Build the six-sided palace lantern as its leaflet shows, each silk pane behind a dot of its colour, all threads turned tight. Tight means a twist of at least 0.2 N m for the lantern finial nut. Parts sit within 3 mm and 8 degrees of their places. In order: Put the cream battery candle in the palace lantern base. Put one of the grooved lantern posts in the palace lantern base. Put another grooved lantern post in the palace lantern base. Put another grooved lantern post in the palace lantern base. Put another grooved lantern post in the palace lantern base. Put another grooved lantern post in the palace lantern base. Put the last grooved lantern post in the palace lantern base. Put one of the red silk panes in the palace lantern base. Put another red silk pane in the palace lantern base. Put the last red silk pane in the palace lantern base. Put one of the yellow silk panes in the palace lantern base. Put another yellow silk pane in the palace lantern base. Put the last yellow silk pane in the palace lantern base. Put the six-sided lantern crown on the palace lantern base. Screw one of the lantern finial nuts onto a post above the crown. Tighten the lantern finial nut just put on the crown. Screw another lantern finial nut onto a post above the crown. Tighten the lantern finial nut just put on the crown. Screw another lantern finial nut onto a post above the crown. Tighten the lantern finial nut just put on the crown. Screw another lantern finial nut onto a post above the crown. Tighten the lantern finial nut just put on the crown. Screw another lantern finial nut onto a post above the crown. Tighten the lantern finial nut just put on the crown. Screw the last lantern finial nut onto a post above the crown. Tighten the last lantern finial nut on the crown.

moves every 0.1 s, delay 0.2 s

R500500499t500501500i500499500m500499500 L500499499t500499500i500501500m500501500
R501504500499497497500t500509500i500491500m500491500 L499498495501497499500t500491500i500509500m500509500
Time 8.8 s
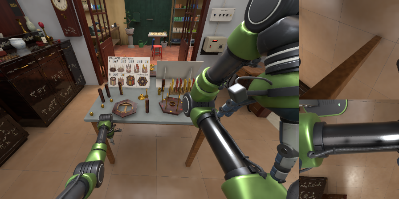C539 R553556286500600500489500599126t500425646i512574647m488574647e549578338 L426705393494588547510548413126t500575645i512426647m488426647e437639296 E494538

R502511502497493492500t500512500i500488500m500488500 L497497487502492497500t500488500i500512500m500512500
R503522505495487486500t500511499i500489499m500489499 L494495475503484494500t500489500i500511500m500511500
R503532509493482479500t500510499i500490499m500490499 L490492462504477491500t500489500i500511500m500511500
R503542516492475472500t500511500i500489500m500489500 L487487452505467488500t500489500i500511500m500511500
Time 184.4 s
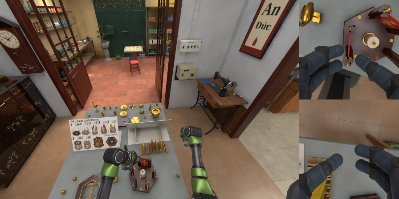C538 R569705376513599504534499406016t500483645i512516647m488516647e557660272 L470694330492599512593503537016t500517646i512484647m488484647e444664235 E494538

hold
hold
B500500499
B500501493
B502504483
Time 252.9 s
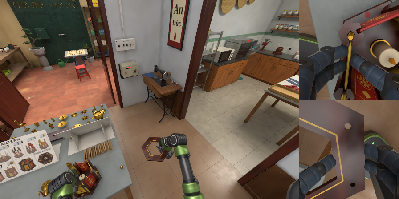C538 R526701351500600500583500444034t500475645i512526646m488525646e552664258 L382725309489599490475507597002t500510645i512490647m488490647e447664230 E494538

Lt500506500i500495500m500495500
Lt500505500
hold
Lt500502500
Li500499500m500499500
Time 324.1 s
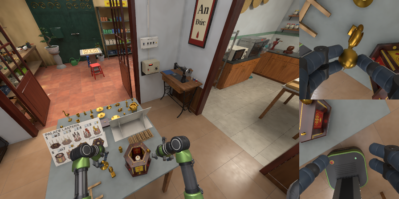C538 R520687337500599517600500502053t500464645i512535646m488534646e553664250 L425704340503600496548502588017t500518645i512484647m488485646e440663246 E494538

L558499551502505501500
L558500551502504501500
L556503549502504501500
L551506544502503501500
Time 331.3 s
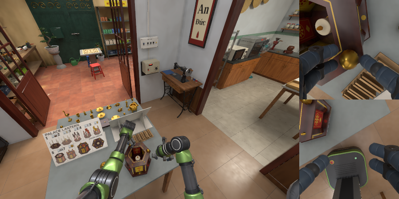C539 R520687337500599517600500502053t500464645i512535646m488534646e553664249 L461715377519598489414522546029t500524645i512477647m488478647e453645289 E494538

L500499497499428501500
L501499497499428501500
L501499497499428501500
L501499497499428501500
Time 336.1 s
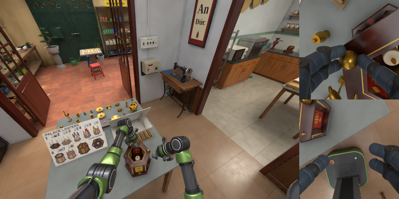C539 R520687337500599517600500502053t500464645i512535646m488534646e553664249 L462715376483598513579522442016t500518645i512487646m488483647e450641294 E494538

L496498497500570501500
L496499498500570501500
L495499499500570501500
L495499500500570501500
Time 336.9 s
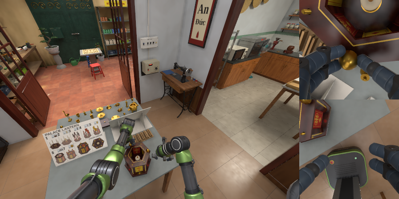C538 R520687337500599517600500502053t500464645i512535646m488534646e553664249 L461715376515598515433521429016t500518645i512487646m488483647e453639296 E494538

L498499503501571501500
L499499503501570501500
L499498503501570500500
L500498502501570500500
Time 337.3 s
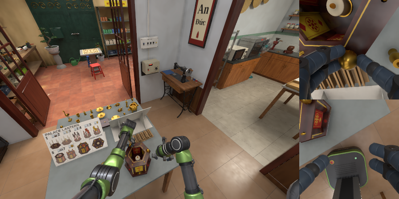C538 R520687337500599517600500502053t500464645i512535646m488534646e553664249 L461715376521598496403521514016t500518645i512486646m488483647e453643291 E494538

L501499502501570500500
L501499501501570500500m500513495
L501498501501566499500
L501498501501547499500
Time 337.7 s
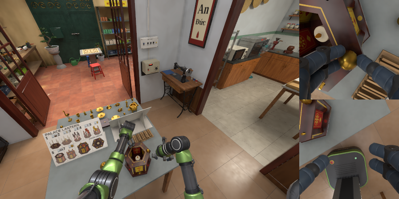C539 R520687337500599517600500502053t500464645i512535646m488534646e553664249 L461715377511598481446522582016t500518645i512486646m488483647e452646287 E494538

hold
hold
L500498499501501500500
hold
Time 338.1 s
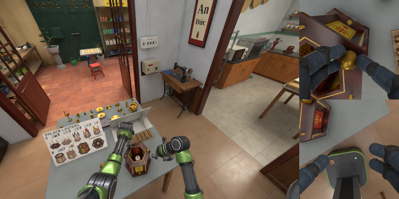C539 R520687337500599517600500502053t500464645i512535646m488534646e553664249 L461715377501598478493522597016t500517645i512486646m488483647e451647286 E494538

hold
L500498499500498500500t500491496i500505498m500511496
L501498499500495500500t500497499i500502500m500504499
L500498499500485500500t500501500i500499500m500499500
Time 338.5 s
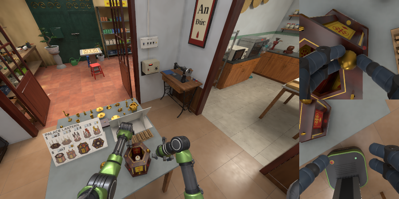C539 R520687337500599517600500502053t500464645i512535646m488534646e553664249 L461715377501598479494521598016t500517645i512486646m488483647e451647286 E494538

L500498499500473500500t500502500i500498500m500498500
L500498498500455500500t500503500i500497499m500497499
L499499497499441500500t500504500i500496499m500497499
L499499497500431500500t500505501i500493500m500496500
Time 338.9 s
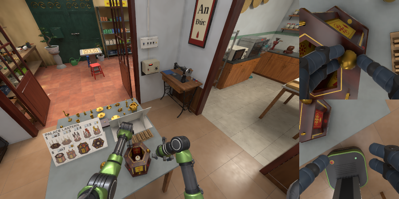C539 R520687337500599517600500502053t500464645i512535646m488534646e553664249 L461715377506598480474521594020t500519645i512484647m488480648e452647286 E494538

L498500497500428500500m500497500
L498500497500428501500m500499500
L498499497499428501500
L499499497499428501500
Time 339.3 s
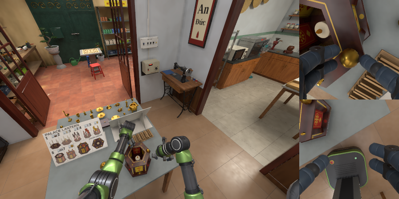C539 R520687337500599517600500502053t500464645i512535646m488534646e553664249 L461715377518598488419522555029t500524645i512478646m488477647e453645288 E494538

L500499496499427501500
L500499496500427500500
L501499497500428500500
L501499497499428500500
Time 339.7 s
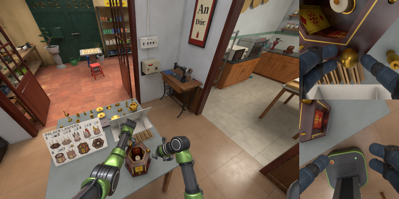C539 R520687337500599517600500502053t500464645i512535646m488534646e553664249 L461715376520598506406521473031t500524646i512477646m488476647e454641293 E494538

L501499497499428500500
L501498498499428500500
L502499498499428500500
L502499499499428499500
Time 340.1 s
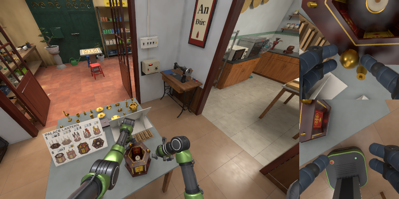C539 R520687337500599517600500502053t500464645i512535646m488534646e553664249 L462715376508598520460521411031t500524646i512477646m488476647e453638297 E494538

L502499499500427499500
L501499500500427499500
L501499500500427500500
L501499501500428499500
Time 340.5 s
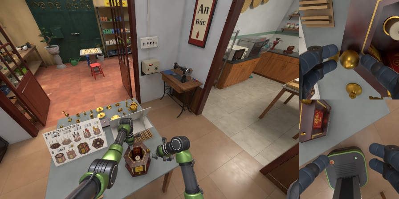C539 R520687337500599517600500502053t500464645i512535646m488534646e553664249 L462715376488598518552521417031t500524646i512477646m488476647e450639296 E494538

L500499500500428499500
L500499500500428499500
L499499501500428500500
L499499501500428500500
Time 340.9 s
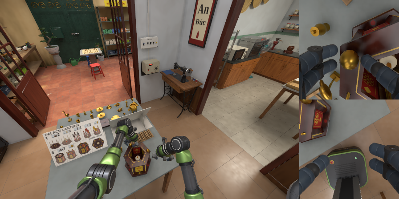C539 R520687337500599517600500502053t500464645i512535646m488534646e553664249 L462715377479598502597521487031t500524646i512477646m488476647e449643292 E494538

L499499501501428500500
L498499500501428500500
L498499500501432500500
L499499500501452500500
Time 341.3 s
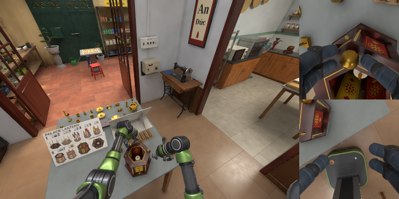C539 R520687337500599517600500502053t500464645i512535646m488534646e553664249 L462715377484598485572522566031t500524646i512477646m488476647e450646288 E494538

L501499500502475500500
L501499499501492500500
hold
hold
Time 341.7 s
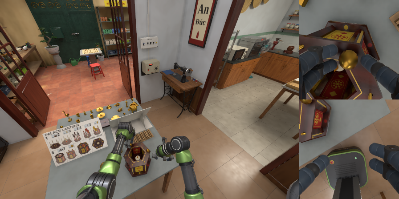C539 R520687337500599517600500502053t500464645i512535646m488534646e553664249 L462715378494598480528521594031t500524646i512477646m488476647e450647286 E494538

L500499498500502500500t500495500i500504501m500505500
L500499498500505500500m500506500
L500499498500509500500t500494500i500505500m500506500
L500499499500515500500t500494500i500506500m500506500
L500500499500526500500t500499500i500506500m500506500
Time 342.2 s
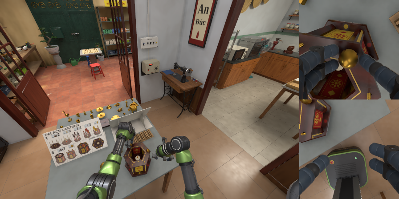C539 R520687337500599517600500502053t500464645i512535646m488534646e553664249 L462715377494598480531521593023t500520646i512480647m488481647e450647286 E494538

L501500498500537500500i500506499m500501499
L501500497500551500500t500497499i500502499m500503499
L502499497500561500500t500490497i500504498m500506498
L502499497500568500500t500486495i500506498m500509497
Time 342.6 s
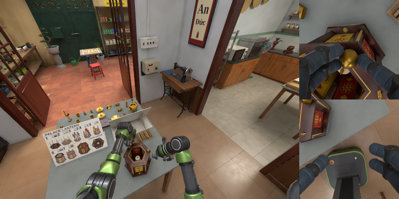C539 R520687337500599517600500502053t500464645i512535646m488534646e553664249 L462715377488598482554521581019t500520646i512485647m488483648e450647287 E494538

L501499496500570500500t500485494i500507497m500510496
L500499496500570499500t500485494i500509497m500512496
L499499496499570499500t500484494i500510496m500513495
L498499496499570500500
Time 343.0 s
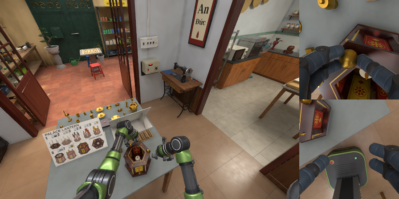C539 R520687337500599517600500502053t500464645i512535646m488534646e553664249 L462715377479598496595522521016t500518645i512485647m488484647e449645289 E494538

L498499496499571500500t500485494
L497499496499571500500i500509497
L497499496499570500500
L496499497499570501500
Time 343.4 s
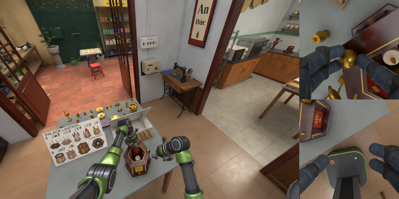C539 R520687337500599517600500502053t500464645i512535646m488534646e553664249 L462715376483598513579522442016t500518645i512486646m488484647e450641294 E494538

L496499498500570501500
L496499498500570501500
L496499499500570501500
L496499500500570501500
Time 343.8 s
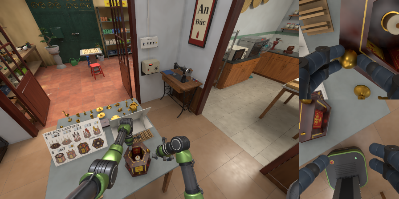C538 R520687337500599517600500502053t500464645i512535646m488534646e553664249 L462715376501598521498521402016t500517645i512486646m488484647e452638297 E494538

L496499500500571501500
L496499501500571501500
L497499501501571501500
L498499501501570501500
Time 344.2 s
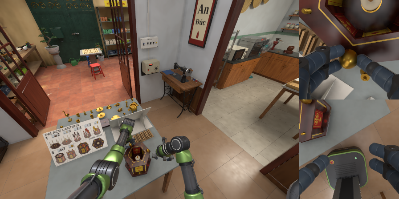C538 R520687337500599517600500502053t500464645i512535646m488534646e553664249 L461715376515598515433521429016t500517645i512486646m488484647e453639296 E494538

L498499501501570501500
L499499502501570501500
L499499501501570500500
L500499501501570500500
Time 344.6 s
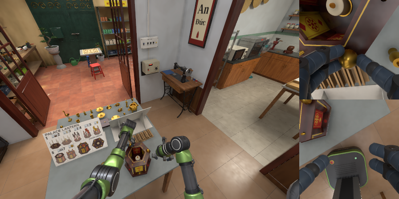C538 R520687337500599517600500502053t500464645i512535646m488534646e553664249 L461715376521598499402521504016t500517645i512485647m488484647e453643292 E494538

L501499501501570500500
L501499500501570500500
L501499500501566500500
L501499500501547500500
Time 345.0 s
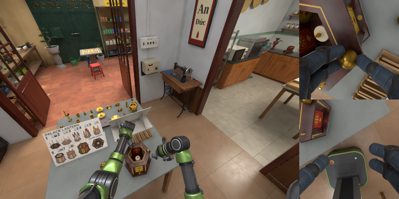C539 R520687337500599517600500502053t500464645i512535646m488534646e553664249 L461715377511598482447521582016t500517645i512486647m488483647e452647287 E494538

L500499499
hold
hold
Lt500490497i500506498m500511497
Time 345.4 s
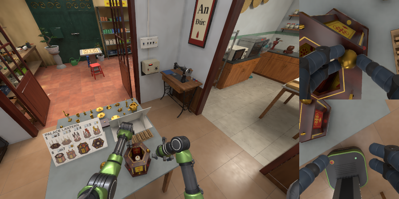C539 R520687337500599517600500502053t500464645i512535646m488534646e553664249 L461715377501598479493521598016t500517645i512486647m488483647e451647286 E494538

Lt500492498i500505498m500508497
L500498498500498499500t500497499i500502499m500503499
L500498498500495499500t500501500i500499500m500499500
L499498498500485499500t500502500i500498500m500498500
L499498498499474500500t500502500i500497500m500497500
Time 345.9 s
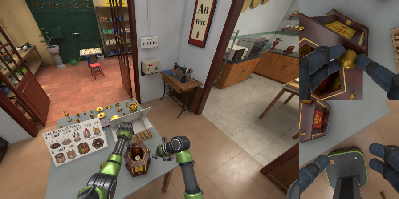C539 R520687337500599517600500502053t500464645i512535646m488534646e553664249 L461715377501598479494521598017t500518646i512485647m488483647e451647286 E494538

L499499498499456500500t500503500i500496500m500496500
L499499498499441500500t500506499i500493500m500495499
L498500498500432501500m500497499
L498499498500429501500t500502500
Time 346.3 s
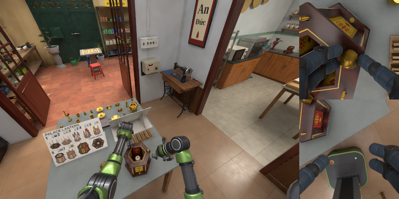C539 R520687337500599517600500502053t500464645i512535646m488534646e553664249 L461715377510598480459522588025t500522646i512481647m488479647e452647287 E494538

L498499497500428501500
L499499497500427501500
L499499497499427501500
L500499496499427501500
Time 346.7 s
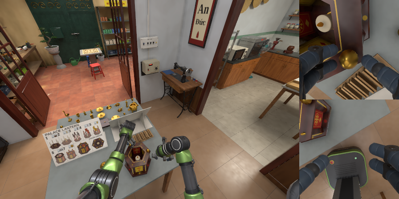C539 R520687337500599517600500502053t500464645i512535646m488534646e553664249 L461715376520598492410522537031t500525645i512477647m488477647e453645289 E494538

L501498497499428500500
L501499496499428500500
L501499497499428500500
L501499497499428500500
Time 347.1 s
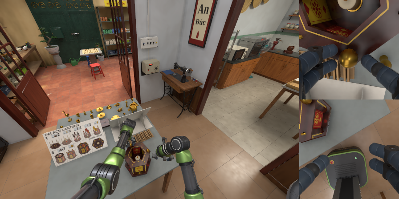C539 R520687337500599517600500502053t500464645i512535646m488534646e553664249 L461715376519598510414521454031t500525645i512477647m488477647e453641294 E494538

L502498498499428500500
L502498499499428500500
L502499499499428500500
L501500499499427500500
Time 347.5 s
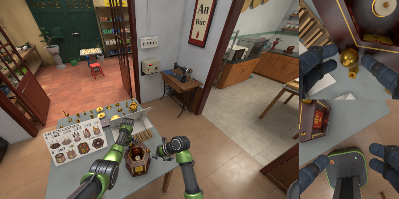C539 R520687337500599517600500502053t500464645i512535646m488534646e553664249 L462715376502598521490521403031t500525645i512477647m488477647e452638297 E494538

L501500499499427499500
L501499500500427499500
L501498501500428499500
L500499501500428500500
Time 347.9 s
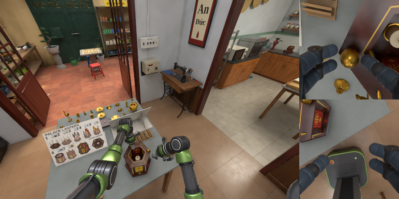C539 R520687337500599517600500502053t500464645i512535646m488534646e553664249 L462715376485598514569521430031t500525645i512477647m488477647e450640295 E494538

L500499501500428499500
L499499500500428499500
L498500500501428499500
L498500500501427499500
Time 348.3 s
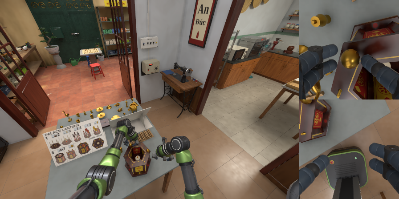C539 R520687337500599517600500502053t500464645i512535646m488534646e553664249 L462715377479598500598521497031t500525645i512477647m488477647e449643292 E494538

L498500500502427499500
L499499500502432499500
L500499500502453499500
L501499500502476500500
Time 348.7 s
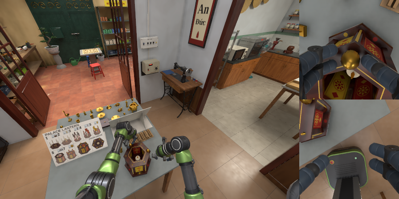C539 R520687337500599517600500502053t500464645i512535646m488534646e553664249 L461715377487598484564520574031t500525645i512477647m488477647e449647287 E494538

L501499499501492500500
hold
hold
L500500499500502501500t500496500i500504500m500504500
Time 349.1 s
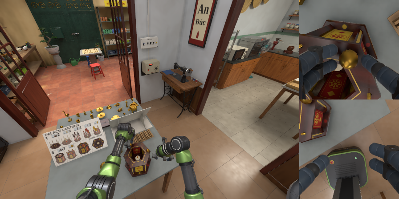C539 R520687337500599517600500502053t500464645i512535646m488534646e553664249 L462715377495598482529518594031t500525645i512477647m488477647e450648285 E494538

L500500499500505501500t500495500i500505500m500505500
L500499499500509501500t500495500i500505500m500505500
L500499499500515500500t500495500i500505500m500505500
L501499498500526500500t500495500i500505500m500505500
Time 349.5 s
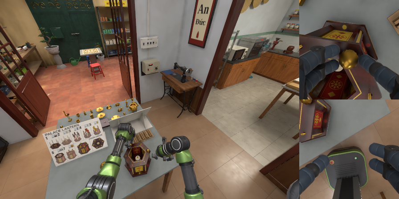C539 R520687337500599517600500502053t500464645i512535646m488534646e553664249 L462715377494598483531519593024t500521645i512480647m488480647e450648285 E494538

L501499498500537500500t500500499i500505500m500500499
L501500497500551500500t500501500i500505500m500499500
L501500497500561499500t500495499i500502499m500503499
L502499497500568499500t500488497i500504498m500508498
